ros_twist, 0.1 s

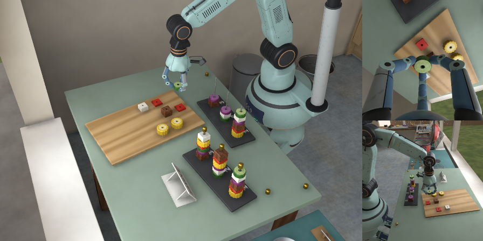R 420 -16 139, 0 -1 -100, 86 50 0, 33, tips 0 -24 146, 22 12 146, -21 12 146. Base. Camera 927 1045 1054, -32 -65 -69, -90 43 2

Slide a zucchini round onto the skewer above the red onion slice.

twist: {linear: {x: -0.206, y: 0.059, z: 0.087}, angular: {x: 0.00, y: 0.00, z: 0.00}}
gripper: {position: 0.018}
thumb: {thumb_x: 0.000, thumb_y: 0.000, thumb_z: 0.000}
index: {index_x: 0.000, index_y: 0.000, index_z: 0.000}
middle: {middle_x: 0.000, middle_y: 0.000, middle_z: 0.000}
cmd_vel: {linear: {x: 0.000, y: 0.000}, angular: {z: 0.00}}
